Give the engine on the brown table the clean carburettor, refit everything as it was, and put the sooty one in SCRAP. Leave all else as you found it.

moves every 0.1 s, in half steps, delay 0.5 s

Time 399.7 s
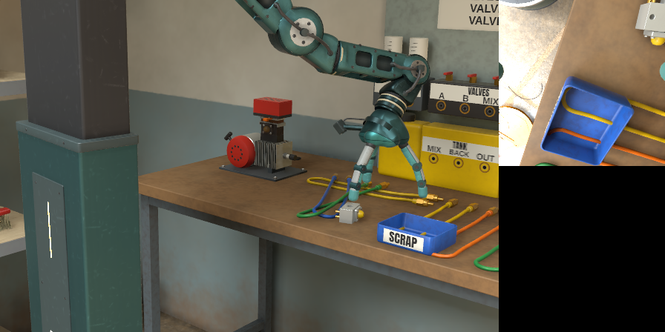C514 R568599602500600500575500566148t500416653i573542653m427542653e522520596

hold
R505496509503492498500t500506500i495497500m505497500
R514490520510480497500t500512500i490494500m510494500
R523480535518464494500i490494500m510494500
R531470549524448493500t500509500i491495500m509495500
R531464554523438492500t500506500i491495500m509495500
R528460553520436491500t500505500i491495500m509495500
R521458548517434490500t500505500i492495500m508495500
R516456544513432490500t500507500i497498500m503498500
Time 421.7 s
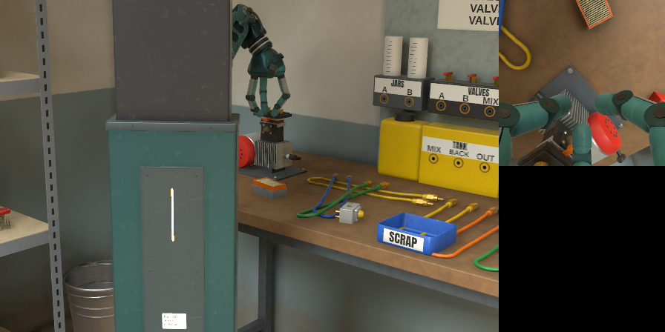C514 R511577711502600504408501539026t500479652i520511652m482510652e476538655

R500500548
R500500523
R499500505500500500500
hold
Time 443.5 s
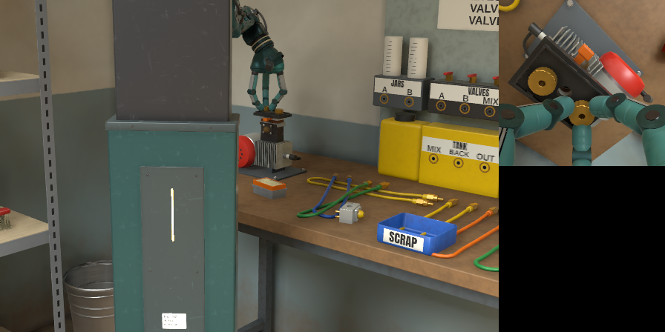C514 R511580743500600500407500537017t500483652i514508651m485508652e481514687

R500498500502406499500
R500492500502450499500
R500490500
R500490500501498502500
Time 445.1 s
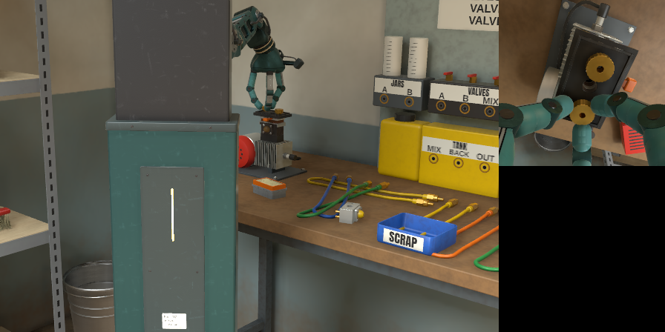C514 R512579743499600501415500447021t500482652i516509652m483510653e480530669

R501500497498570501500m500500499
R501500497497530499500m499501500
hold
hold
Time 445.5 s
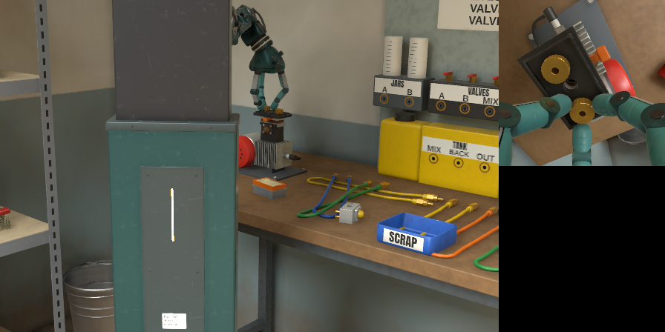C514 R511579743500600501401499517024t500480652i518510652m483510653e480521681

hold
Rt500499500i501500501
Rt500502500i500500501m502499500
Rt500504500i497498501m505497500
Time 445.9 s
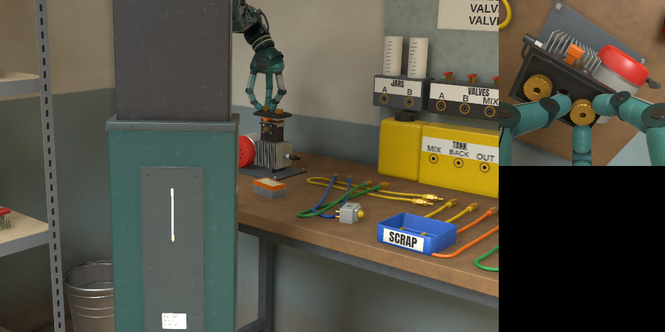C514 R512580743500600500423500564024t500480652i518510652m482510652e483509691

hold
Rt500504500i496497500m505497500
Rt500502499i497498498m503498498
Rt500507497i491495495m510494495
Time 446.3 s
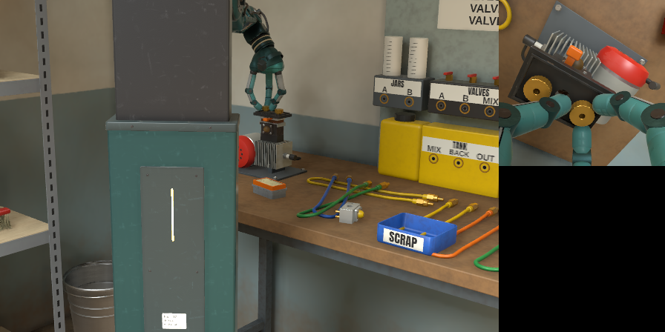C514 R511580743500600500423500564025t500480652i518510652m482511653e483508691

Rt500511494i485491491m515491490
Rt500513494i484491491m517490490
R500500500500494500500t500512494
R500498500501460502500
R498498501501420502500
R497498499502394499500m515491491
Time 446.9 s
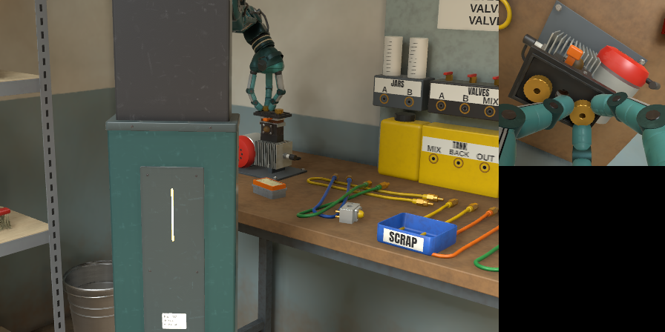C514 R511580743500600500423500564019t500483652i516509653m485509653e483508691

R499500498502386499500
R499500498502384499500
R499500498502386499500
R499500498500386500500
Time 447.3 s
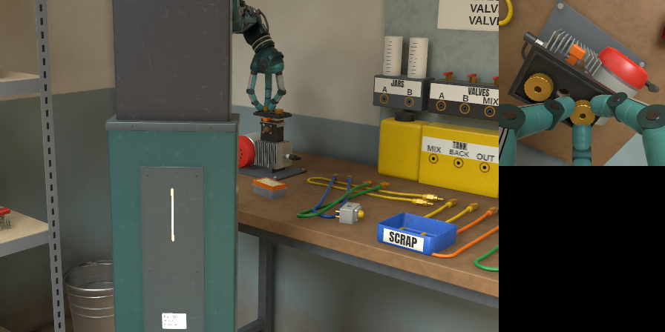C514 R512580743499600500416500555017t500484652i515509652m486508652e482511689

R499498498500388500500
R500494500503422501500
R502490499503466501500
R499490498
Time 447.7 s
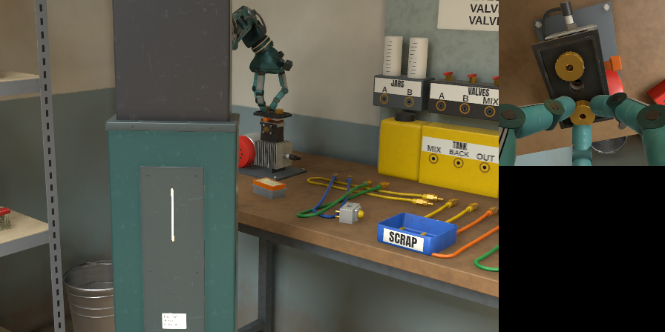C514 R512580743499600500402499479017t500484652i515509652m486508652e479526675

R499490498
hold
hold
R500494500t500507497i490494495m510494495
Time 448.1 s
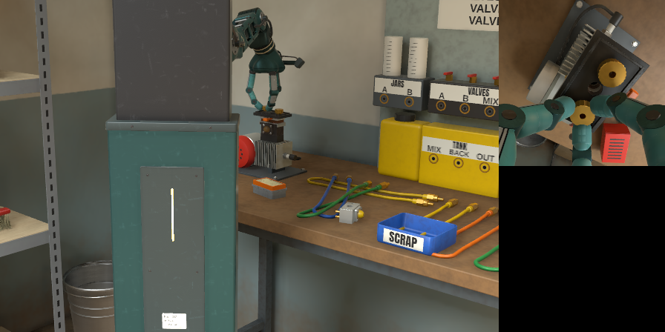C514 R511580743500600499441500419017t500484652i515509652m486508652e481532667

R500498500500506500500t500501499i498499499m502499499
R499498498500546500500t500499500i501500500m499500500
R499500498500588500500t500498500i501501500m499501500
R499502498500610500500t500498500i502501500m499501500
R500502500498616501500t500498500i502501500m498501500
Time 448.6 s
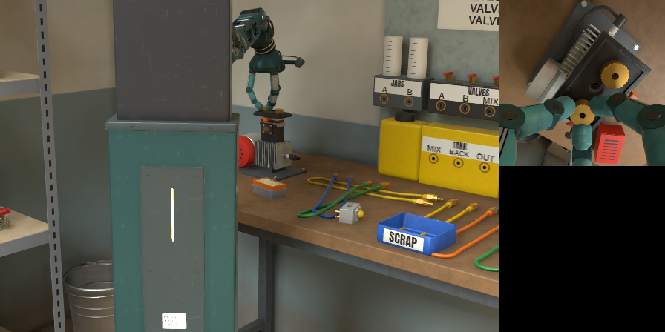C514 R511580743500600500444500417017t500484652i515509652m486508652e481532666

R500502500498616501500
R501500502499614498500
R500500500499612498500t500499500m499501500
R498498501498606501500
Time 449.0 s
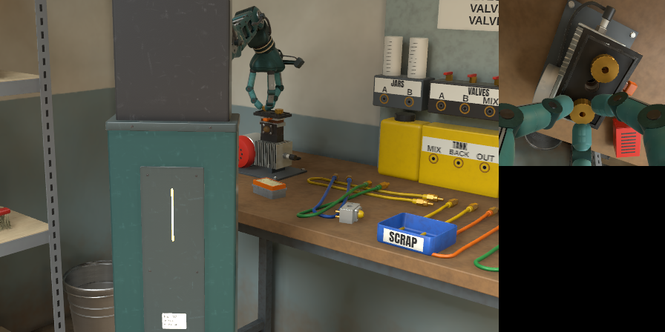C514 R511579743499600500421500439021t500481652i516509653m484509653e480530669

R500500500498570501500t500499500
R502500499499528498500
hold
Ri501500500
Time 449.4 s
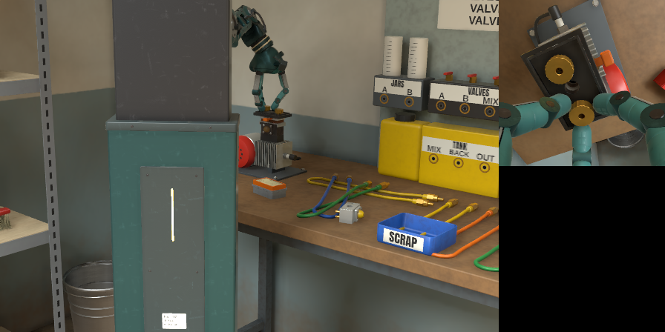C514 R511580743499600500401499517025t500480652i518510653m482510653e480521681

hold
hold
Rt500502500i498499500m503498500
Rt500505500i495497500m505497500
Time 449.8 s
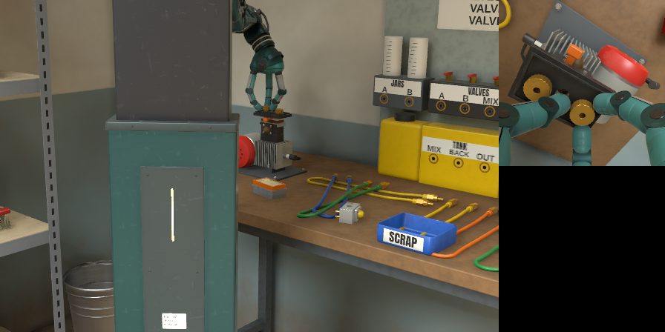C514 R512580743500600500423500564026t500479652i518511653m482511653e483509691

hold
Rt500505500i495497500
Rt500502499i497498498m505497498
Rt500507497i491495495m511494494
